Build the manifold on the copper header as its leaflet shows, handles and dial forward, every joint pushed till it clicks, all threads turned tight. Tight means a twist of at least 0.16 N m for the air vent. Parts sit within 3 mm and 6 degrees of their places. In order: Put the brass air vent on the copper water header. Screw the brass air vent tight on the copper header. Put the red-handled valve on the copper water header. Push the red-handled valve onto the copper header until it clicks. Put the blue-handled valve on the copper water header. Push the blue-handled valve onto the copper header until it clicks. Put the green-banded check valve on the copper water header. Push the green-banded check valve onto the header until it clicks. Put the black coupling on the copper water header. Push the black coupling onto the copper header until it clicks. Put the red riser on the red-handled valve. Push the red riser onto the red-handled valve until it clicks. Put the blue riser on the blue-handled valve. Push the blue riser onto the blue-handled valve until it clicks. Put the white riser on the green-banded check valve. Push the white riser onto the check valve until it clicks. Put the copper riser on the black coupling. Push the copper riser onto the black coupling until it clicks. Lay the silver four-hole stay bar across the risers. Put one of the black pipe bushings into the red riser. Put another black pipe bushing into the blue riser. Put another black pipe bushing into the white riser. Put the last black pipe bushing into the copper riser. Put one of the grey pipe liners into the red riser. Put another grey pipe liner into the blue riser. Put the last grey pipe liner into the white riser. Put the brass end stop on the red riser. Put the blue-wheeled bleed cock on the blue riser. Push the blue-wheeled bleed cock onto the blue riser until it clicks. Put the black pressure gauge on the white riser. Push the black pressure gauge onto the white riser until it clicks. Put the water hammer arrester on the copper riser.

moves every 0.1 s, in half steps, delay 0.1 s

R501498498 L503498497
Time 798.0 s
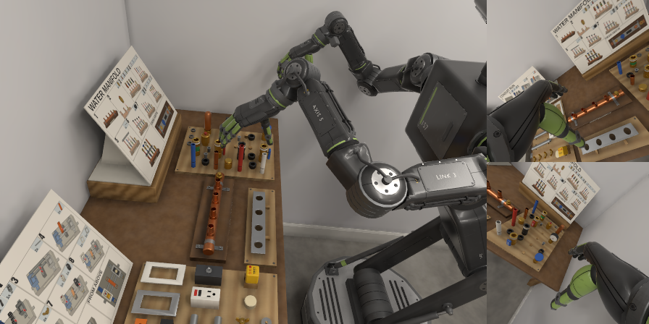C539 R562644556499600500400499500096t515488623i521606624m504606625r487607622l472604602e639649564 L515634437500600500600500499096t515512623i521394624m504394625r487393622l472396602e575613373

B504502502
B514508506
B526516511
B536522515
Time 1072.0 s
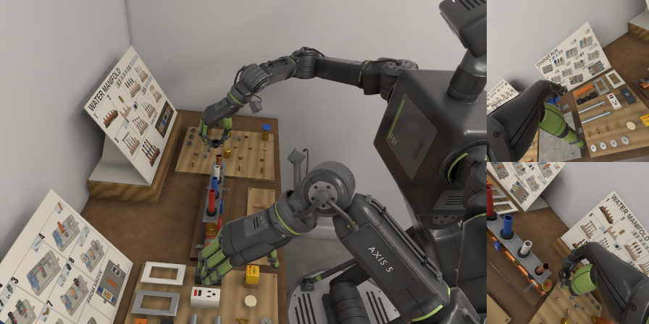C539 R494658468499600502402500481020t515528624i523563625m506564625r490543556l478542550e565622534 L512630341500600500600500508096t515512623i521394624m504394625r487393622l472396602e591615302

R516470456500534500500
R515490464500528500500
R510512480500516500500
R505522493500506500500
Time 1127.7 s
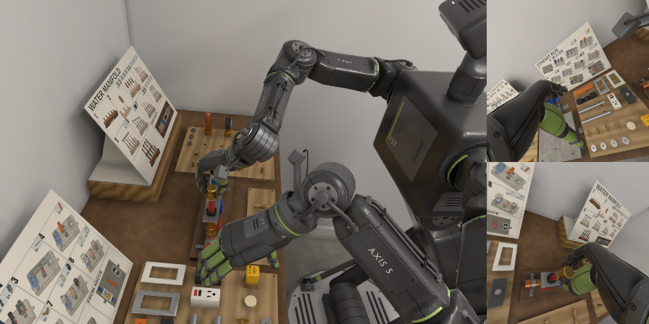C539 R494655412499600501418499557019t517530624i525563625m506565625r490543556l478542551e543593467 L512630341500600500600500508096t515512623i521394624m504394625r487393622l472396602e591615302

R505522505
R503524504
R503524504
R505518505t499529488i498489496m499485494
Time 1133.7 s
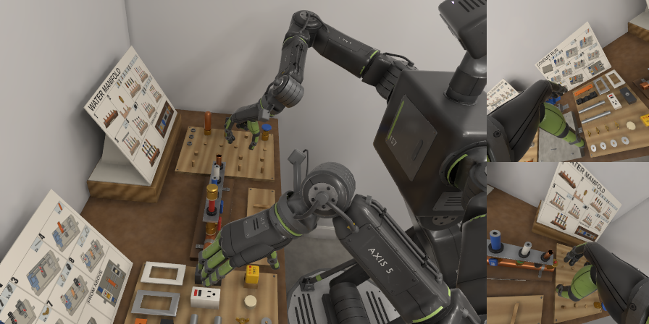C539 R514656467498600500410498544050t515514624i524579626m507579625r490540566l479539560e559591528 L512630341500600500600500508096t515512623i521394624m504394625r487393622l472396602e591615302

R539526600500494500500
R539526600500492500500
R537524601500492500500e610530572
R537524603500492500500
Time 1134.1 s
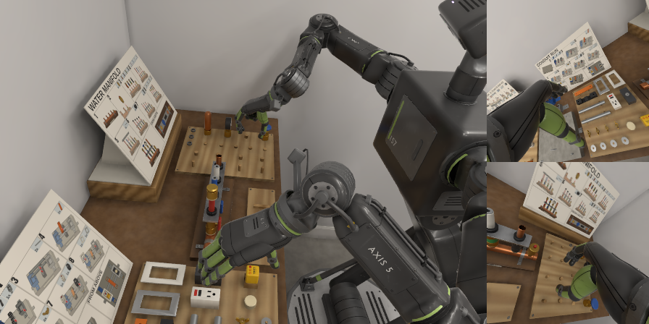C539 R520661486499600500408499539050t515514624i524579626m507579625r490540566l479539560e578599547 L512630341500600500600500508096t515512623i521394624m504394625r487393622l472396602e591615302

R536524599500492500500
R538526598500492498500
R537524601500492500500
R537524601500494500500e622538510
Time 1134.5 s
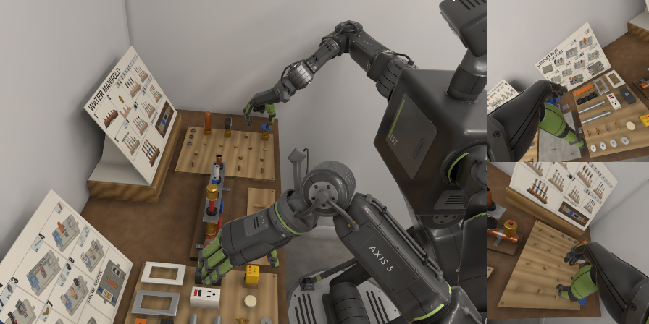C539 R529668511499600500405499533050t515514624i524579626m507579625r490540566l479539560e606606558 L512630341500600500600500508096t515512623i521394624m504394625r487393622l472396602e591615302

R536524599500494500500
R536526597500492500500
R531534584500492500500
R525542562
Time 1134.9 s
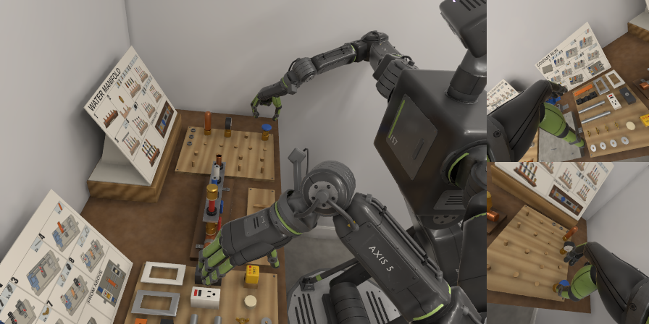C539 R537674534499600500404499527050t515514624i524579626m507579625r490540566l479539560e630613559 L512630342500600500600500508096t515512623i521394624m504394625r487393622l472396602e591615302

R516542538502498500500
R507532513e502504500
R500516502e498506500
R500504500
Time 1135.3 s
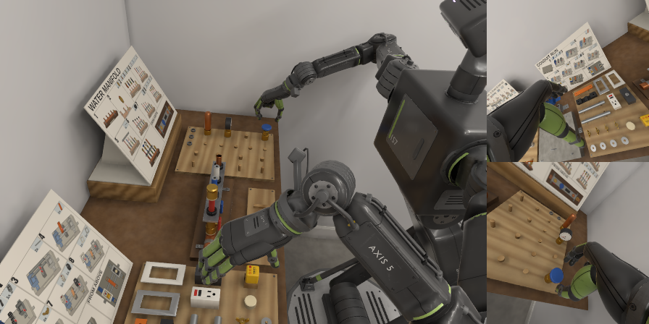C539 R541683543499600501403499525050t515514624i524579626m507579625r490540566l479539560e635614558 L512630342500600500600500508096t515512623i521394624m504394625r487393622l472396602e591615302

hold
hold
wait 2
R502498498
R501498496
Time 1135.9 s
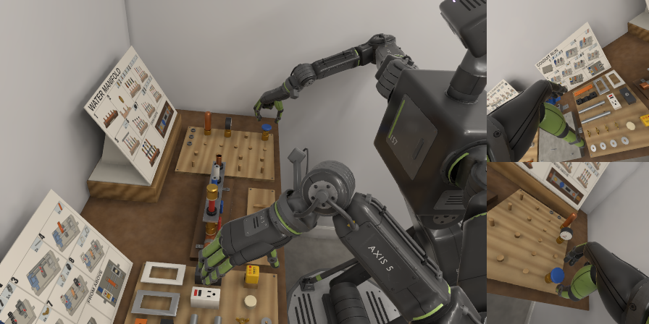C539 R541683543499600501403499525050t515514624i524579626m507579625r490540566l479539560e635614558 L512630342500600500600500508096t515512623i521394624m504394625r487393622l472396602e591615302

R501498494
hold
hold
R502506500
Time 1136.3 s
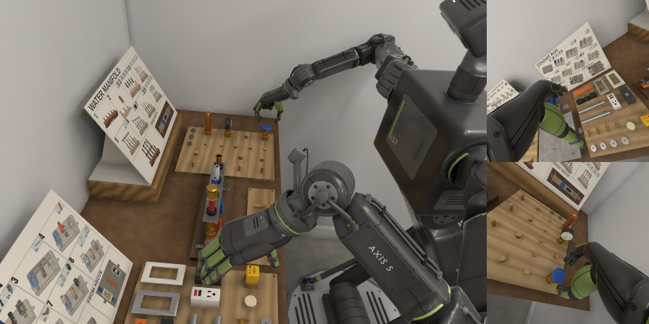C539 R540683542499600501403499525050t515514624i524579626m507579625r490540566l479539560e635614558 L512630342500600500600500508096t515512623i521394624m504394625r487393622l472396602e591615302

R502518500
R502530500498500500500
R502540498e478490504
R502542500e471480506
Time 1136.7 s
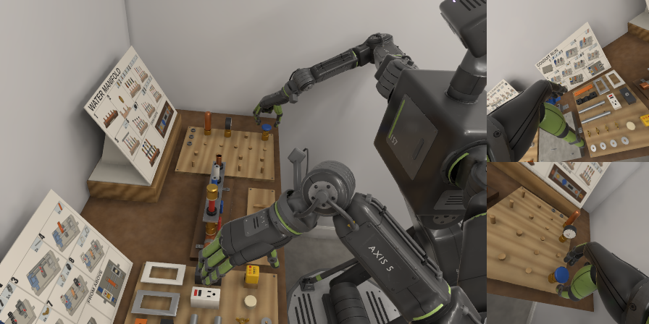C539 R540689542499600500403499525050t515514624i524579626m507579625r490540566l479539560e633614558 L512630342500600500600500508096t515512623i521394624m504394625r487393622l472396602e591615302

R502540500500500502500e470486504
R502532500e476492503
R504524497
R504512497
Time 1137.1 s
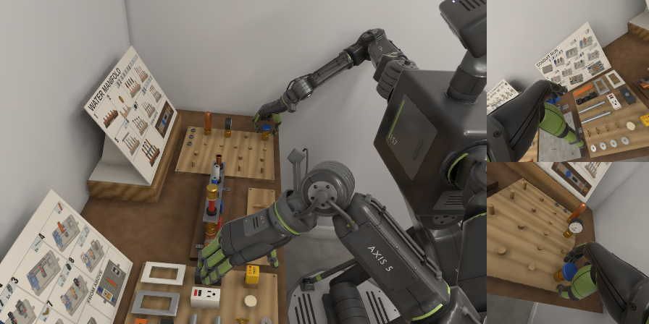C539 R540697542499600500403499525050t515514624i524579626m507579625r490540566l479539560e627611559 L512630342500600500600500508096t515512623i521394624m504394625r487393622l472396602e591615302

hold
hold
Rt500505500i500494500m500495500
hold
Rt500505500i500494500m500495500
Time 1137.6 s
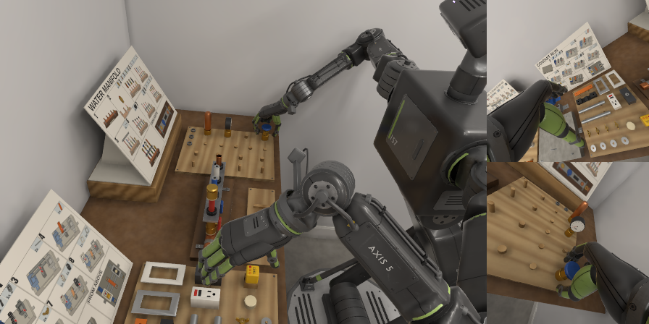C539 R541698542499600500403499525048t515515624i524578626m507578625r490540566l479539560e626611559 L512630342500600500600500508096t515512623i521394624m504394625r487393622l472396602e591615302

Rt500504500i500493500m500495500
Rt500504500i500493500m500495500
Rt500504500i500493500m500495500
Rt499504500i500493500m500495500
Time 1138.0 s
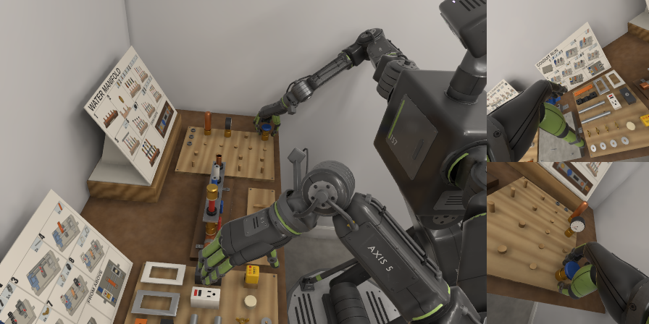C539 R541698542499600500403499525034t516521624i524569626m507571625r490540566l479539560e626611559 L512630342500600500600500508096t515512623i521394624m504394625r487393622l472396602e591615302

Rt499504500i500493500m500495500
Rt500504500i500493499m500495500
Rt500505500i500498499m500495500
R502498500t500505500m500494500
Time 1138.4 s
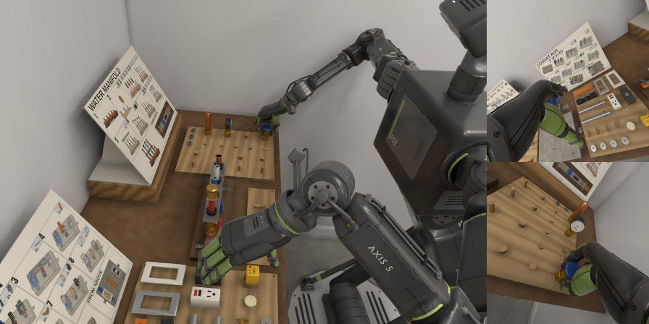C539 R541698542499600500403499525024t515525624i524562626m507565625r490540566l479539560e626611559 L512630342500600500600500508096t515512623i521394624m504394625r487393622l472396602e591615302

Rt500505500m500499500
Rt500503499i499498499m500498498
Rt501509497i499494498m499494497r500500498l500500498
R502498500t501515495i498491497m499491496r500500497
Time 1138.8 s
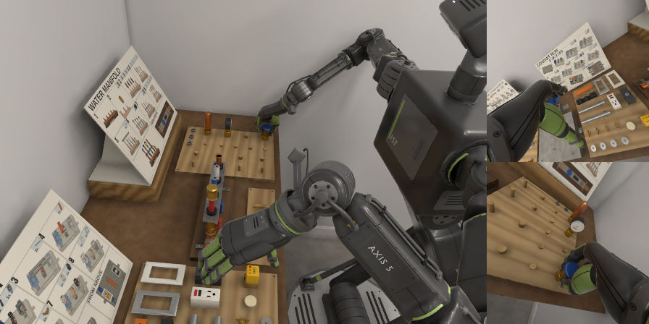C539 R541698542499600500403499525018t515529624i524561625m507563626r490540566l479539560e626611559 L512630342500600500600500508096t515512623i521394624m504394625r487393622l472396602e591615302

Rt501513496i498492498r500500497l501500497
Rt501510497i499494498m500493497r500500497
Rr500500497l501501497
Ri499494498r500500497
